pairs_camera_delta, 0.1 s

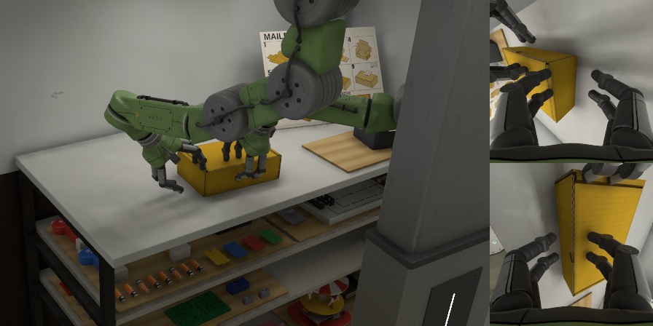R -14 7 1653, -31 61 73, -46 -77 44, 46, tips 19 -30 147, 18 32 147, -18 32 147, -18 -30 146. L -142 27 1622, 47 56 68, -70 71 -10, 60, tips 19 37 146, 18 -38 147, -18 -38 147, -18 38 146. Base. Camera 826, 8 -89 -45

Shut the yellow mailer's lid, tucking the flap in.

R: position x=-1 y=+0 z=+0 rotation rx=-0.2 ry=+0.0 rz=-0.1 grip=-2 thumb thumb_x=+0 thumb_y=-2 thumb_z=+0 index index_x=+0 index_y=-3 index_z=-1 middle middle_x=+0 middle_y=-2 middle_z=-1 ring ring_x=+0 ring_y=-2 ring_z=+0 | L: position x=+2 y=+9 z=+3 rotation rx=-1.4 ry=-0.3 rz=+0.7 grip=-15 thumb thumb_x=+0 thumb_y=+0 thumb_z=+0 index index_x=+0 index_y=+16 index_z=-2 middle middle_x=+0 middle_y=+14 middle_z=-1 ring ring_x=+0 ring_y=+0 ring_z=+0 | base forward=+0 left=+0 turn_left=+0.0
